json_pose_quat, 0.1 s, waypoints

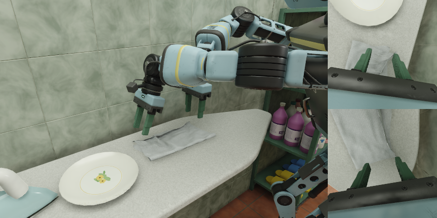R 536 43 954, 6 2 -100, 71 -71 2, 60. L 703 203 958, 26 25 -93, 71 -70 2, 50. Camera 504 785 1287, 18 -90 -40, -98 -19 -3
{"right": {"position": [0.536, 0.043, 0.954], "rotation": [0.000, 0.923, 0.383, 0.030], "gripper": 0.060}, "left": {"position": [0.703, 0.203, 0.958], "rotation": [0.064, -0.907, -0.380, -0.173], "gripper": 0.050}}

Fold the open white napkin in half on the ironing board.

{"right": {"position": [0.537, 0.043, 0.953], "rotation": [0.000, 0.922, 0.386, 0.031]}, "left": {"position": [0.697, 0.210, 0.957], "rotation": [0.064, -0.907, -0.379, -0.172]}}
